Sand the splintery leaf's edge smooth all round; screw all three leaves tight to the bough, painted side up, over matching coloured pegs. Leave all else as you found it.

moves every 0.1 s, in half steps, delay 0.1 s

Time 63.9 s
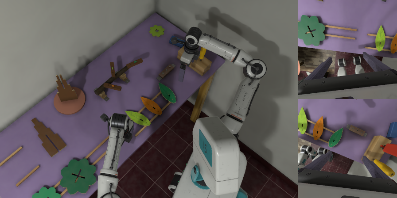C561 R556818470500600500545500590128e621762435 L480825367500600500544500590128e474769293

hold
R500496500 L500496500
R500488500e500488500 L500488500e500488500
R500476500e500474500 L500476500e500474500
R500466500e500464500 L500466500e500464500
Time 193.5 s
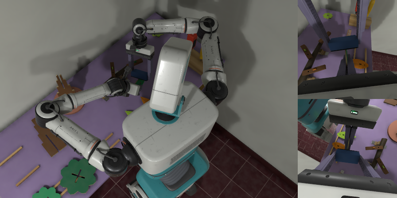C561 R498811456503594467411518543089e571747478 L497823447539578549589482458003e414750369

R482480466498498501500 L501498502502500499500
R497498490497500502500
R513518518494500502500 L502500503502500499500
R522528533
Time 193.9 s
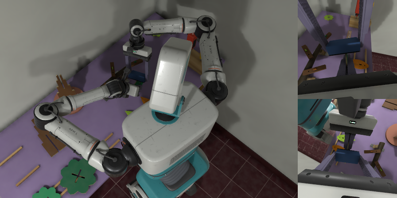C561 R495807451502594467411517542089e569746478 L497822447539576551589482458003e413750368

R520526530
R506510505500502500500 L498496501
R490492480 L498496501504500499500
R482480466498500501500
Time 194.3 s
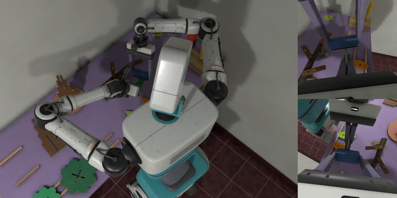C561 R499811457502594465411518543089e572749479 L497822447540576551589482458003e413751368

R482480466
R496498491496500501500 L501498504502498499500
R512516516e514508502
R521528532e524508502 L502498503502500499500
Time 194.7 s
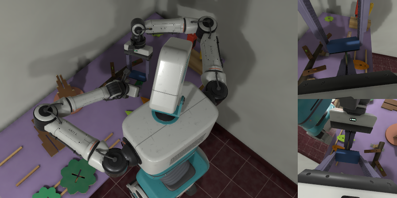C561 R496808452501593464411518543089e570747478 L497822447540575553589482458003e412752367

R520528527498500501500
R505510504 L498496501502500499500
R491492482500500500500 L498494501503500498500
R480478467
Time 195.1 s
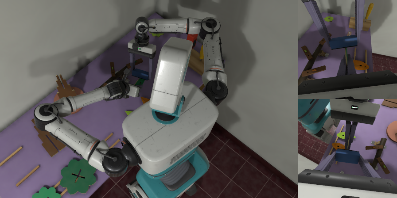C561 R499812457500593462411518543089e574749479 L497822448540574553589482458003e412752368

R480478467
R496498491496500501500 L501500504502498499500
R512518516494500502500
R522530529 L502498503503500500500
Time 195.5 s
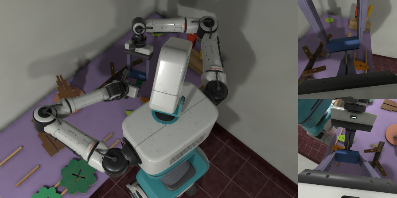C561 R496808453500593462411518542089e571747478 L497822447541573555589482458003e412753366

R519528526
R505510504500500500500
R491492482500500500500 L498496501505498496500
R480478467
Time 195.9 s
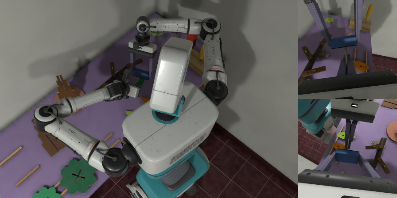C561 R499812458499592461411518542089e575750479 L497822448540573555589482458003e412753367

R482476466497500500500
R497496490496500501500
R512518516 L500498503502500499500
R520530530
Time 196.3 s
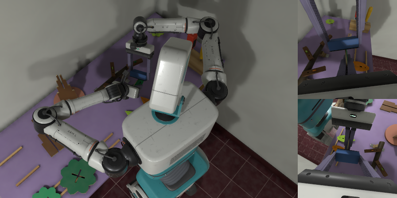C561 R497809454500592460411518542089e572748479 L497822448541572556589482458003e411754366

R519528526498500501500
R504508502
R491490482
R489488478
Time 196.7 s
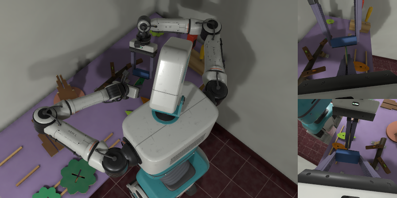C561 R500813459499591459411518542089e575751479 L497822448541571557589482458003e411755366

R493496488
hold
hold
R491490482 L502500503
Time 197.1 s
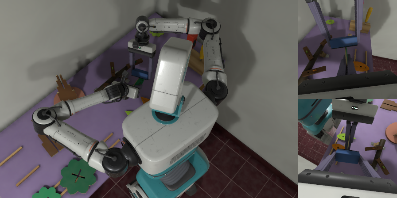C561 R499811457499591460411518542089e574750479 L497822448542571557589482458003e411755365

R485482474496502501500 L502500503503500500500
R496498491 L502500503504500499500
R511518514495500504500
R522530529
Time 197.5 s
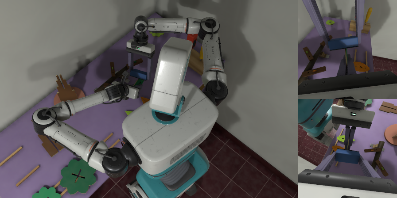C561 R497809455498591458411518542089e573749479 L497822448541570558589482458003e411756365

R520528527
R505510504 L498494501503498498500
R490490480499500498500 L497496500505498496500
R480476467
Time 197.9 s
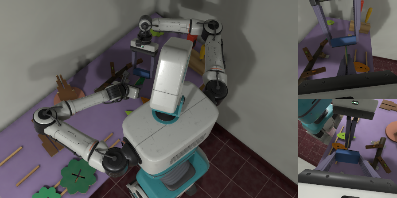C561 R500813460497590457411517543089e577752479 L497822448542570558589482458003e411756365

R482476469
R496496491497500502500
R511518514 L502498503502500499500
R520530527
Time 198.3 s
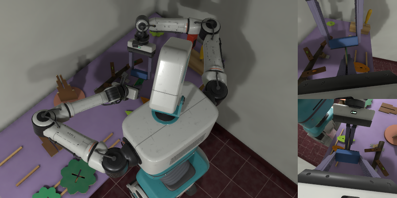C561 R498810456497590456411518542089e574750479 L497822448542569559589482458003e410757364

R518528524
R505510504500500500500
R490490483500500500500 L500496503504498499500
R482476469
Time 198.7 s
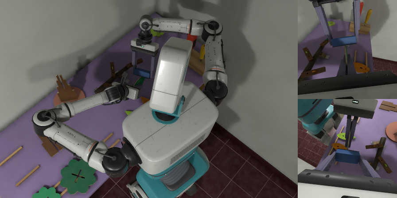C561 R501814460496589455411518542089e577753479 L497822448542568559589482458003e410758364

R480474467
R496494491496500501500
R511518514494500502500 L501498504502500499500
R520532527
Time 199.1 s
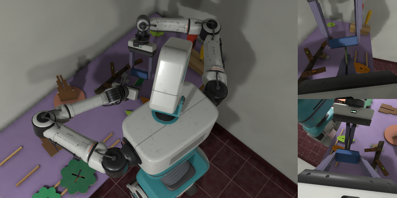C561 R498810456497589455411518542089e575751479 L497822448542567561589482458003e410759364

R520530523
R504510502 L500496500504500499500
R490490480500500500500e494488499
R480476470 L498496501
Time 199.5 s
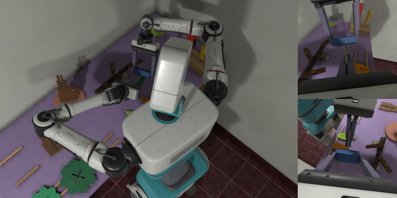C561 R501814461496589454411518542089e578754479 L497822448542567561589482458003e410759364

R480474470
R496494491496500501500 L501498504503498498500
R511518512
R521532524
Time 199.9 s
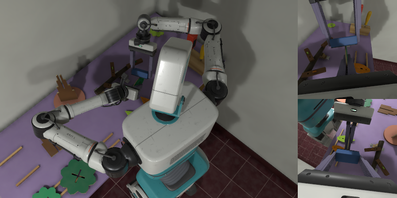C561 R499810457496589454411518542089e576751479 L497821448542566562589482458003e409760363

R518530524
R505512504500500500500
R491490482500500500500
R482474469 L500496500503500498500
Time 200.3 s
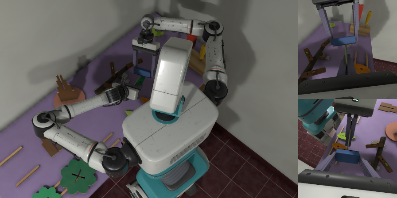C561 R502815462495588452411518542089e579754479 L497822448542566562589482458003e410760363

R480472467
R494494489 L501500504
R507516510
R510518513
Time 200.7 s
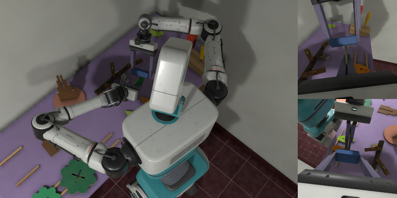C561 R499810458495588453411518542089e577752479 L497821448543565562589482458003e409760362

hold
R502504499
hold
R503506500500500500500
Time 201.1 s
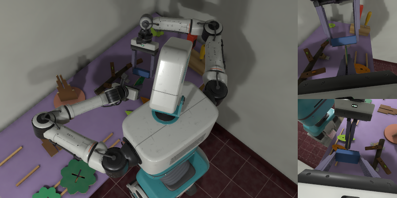C561 R500812459495588452411518542089e578753479 L497821448543566562589482458003e410760363

R510516513 L501498502504500499500
R514524519
R505510504498500501500 L500498500503498498500
R491488482 L498496501
